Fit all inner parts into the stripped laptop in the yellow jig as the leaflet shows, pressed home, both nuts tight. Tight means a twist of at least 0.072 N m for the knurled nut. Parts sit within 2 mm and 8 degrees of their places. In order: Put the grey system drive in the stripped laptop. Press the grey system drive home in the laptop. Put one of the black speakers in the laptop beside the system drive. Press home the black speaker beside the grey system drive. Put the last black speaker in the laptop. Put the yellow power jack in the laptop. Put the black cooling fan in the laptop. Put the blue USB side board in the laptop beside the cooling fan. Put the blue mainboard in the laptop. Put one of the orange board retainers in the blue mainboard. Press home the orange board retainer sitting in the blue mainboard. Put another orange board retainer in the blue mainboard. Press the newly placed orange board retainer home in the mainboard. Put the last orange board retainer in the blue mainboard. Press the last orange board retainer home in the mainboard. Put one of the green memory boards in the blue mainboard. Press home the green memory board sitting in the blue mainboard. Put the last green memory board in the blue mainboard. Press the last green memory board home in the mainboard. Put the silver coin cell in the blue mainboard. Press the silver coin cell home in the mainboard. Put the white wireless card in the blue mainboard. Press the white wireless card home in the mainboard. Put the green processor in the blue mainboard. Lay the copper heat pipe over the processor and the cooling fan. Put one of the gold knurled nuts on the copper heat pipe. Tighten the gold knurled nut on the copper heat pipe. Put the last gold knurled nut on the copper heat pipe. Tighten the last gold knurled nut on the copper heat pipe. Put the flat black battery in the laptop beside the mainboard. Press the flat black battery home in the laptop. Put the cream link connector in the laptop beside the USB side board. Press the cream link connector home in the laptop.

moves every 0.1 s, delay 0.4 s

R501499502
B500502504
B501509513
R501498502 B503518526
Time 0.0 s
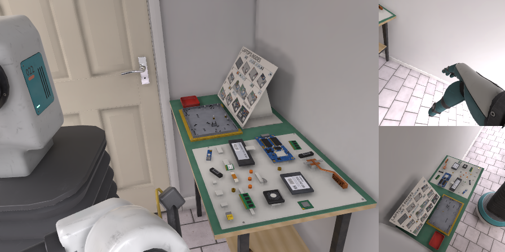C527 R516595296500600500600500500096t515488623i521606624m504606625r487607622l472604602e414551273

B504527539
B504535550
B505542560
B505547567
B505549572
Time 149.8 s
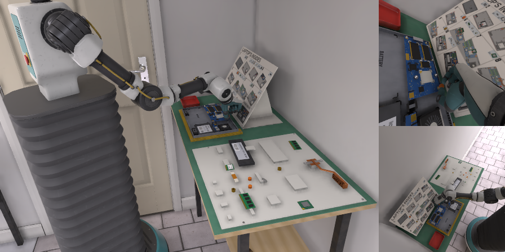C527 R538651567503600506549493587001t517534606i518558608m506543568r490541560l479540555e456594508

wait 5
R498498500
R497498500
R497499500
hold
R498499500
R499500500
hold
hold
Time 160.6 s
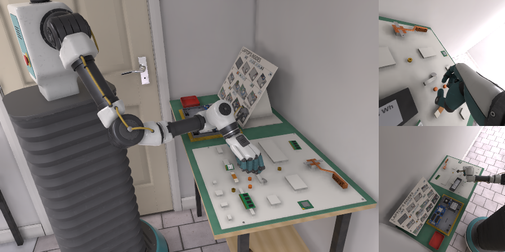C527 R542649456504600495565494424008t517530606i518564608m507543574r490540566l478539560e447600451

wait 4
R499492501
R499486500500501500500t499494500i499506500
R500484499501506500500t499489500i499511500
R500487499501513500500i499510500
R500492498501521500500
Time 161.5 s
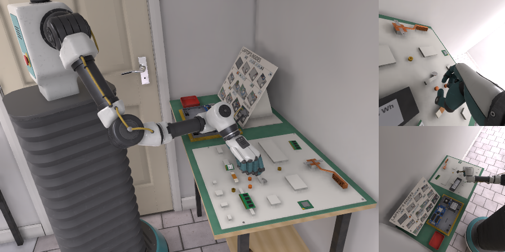C527 R542649456504600495565494424008t517530606i518564608m507543574r490540566l478539560e447600451

R500498497502527501500
R500505497502524501500
R500510498501518501500
R499512499501509500500
R499509500500503500500
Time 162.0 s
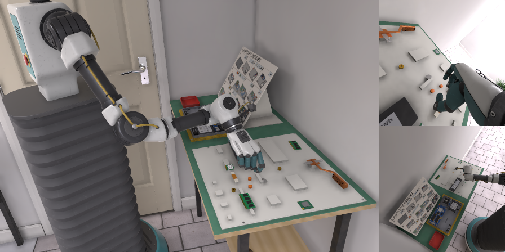C527 R542645454502600497541496409024t517520606i517575608m507543574r490540566l478539560e453598456

R499505500
hold
hold
hold
hold
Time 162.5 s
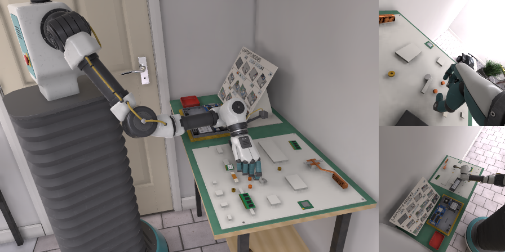C527 R543650454501600498525498403024t517520606i517575608m507543574r490540566l478539560e456598462

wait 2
R499491500
R498486500t500505500i500494500
R498490502499502499500t501506501i500498500
R498499505497505499500t500502499i500498499m500500498r500500499l501500498
R498506506497505499500t500502500i500495500m500500501r500500501l501500500
R498508506498504500500i500495500
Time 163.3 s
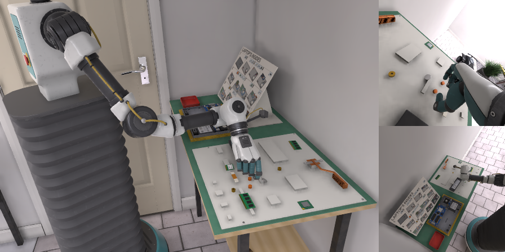C527 R543647454501600498525497403023t517520606i517574608m507543574r490540566l478539560e456598461

R498505503t500502500r500500501l500500501
R499500501499501500500t501503500i501496500
R499498500t501503500
Rt500503500
Rt500503500
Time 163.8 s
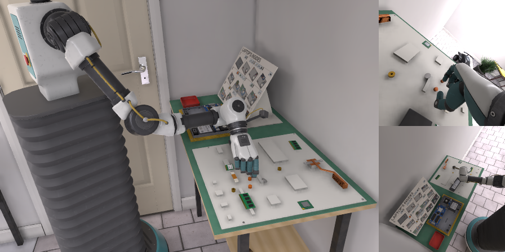C527 R542650456501600494519494402015t517525606i517567608m507543575r490540566l479539559e457598466

Rt500500499i500498499m500500499r500500499
Rt500500499i500497499m500500497r500500497l500501498
Ri500499500m500500499r499500500l500501500
Rt500502500i500499500m500500499r500501499l500500499
Rt500500501i500500501m500500502r500500501l500500501
R499499501t500501500i500499500m500500499r500500499l500500499
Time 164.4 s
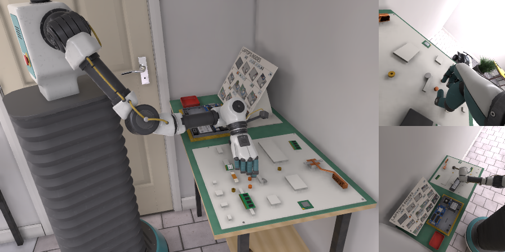C527 R542650456501600493518493402010t517529606i518563607m507543574r490540566l479539560e457598467

R499504501t500501501i499501501m500500501r500500501l500500501
R499509501
R499512500i500502500
R499513500i500501500
R499511501
R498508501
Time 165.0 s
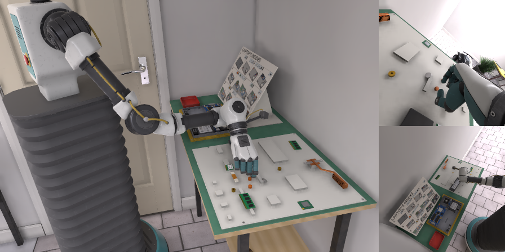C527 R542652456501600493518493402008t517530606i518562608m507543573r490540565l478539559e457598468

R499503501
Rt501499500
hold
Rt501498501
Rt501504501i501495500
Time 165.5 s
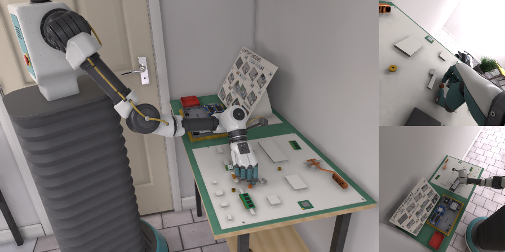C527 R542657456502600493518493402007t517531606i518564608m507543574r490540566l478539560e458599470

hold
Ri500495500
Rt500502501i500495500
Rt500498500i500499499
Rt500499500i500498499m500500498r500500498l501500498
R498501500i500499499m500500497r500500497
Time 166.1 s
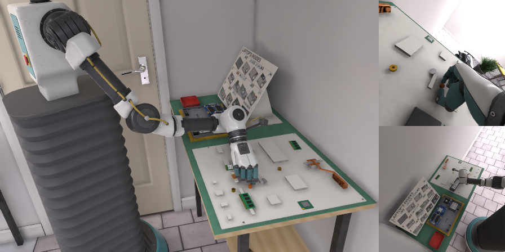C527 R542657456502600493518493402002t518534605i519560608m507543574r490540566l478539560e458599470

Rt500501501i500498500m500500497l501500497
Rm500500497r500500497
hold
Rt500501500i500498499m500501498r500501498l500501498
hold
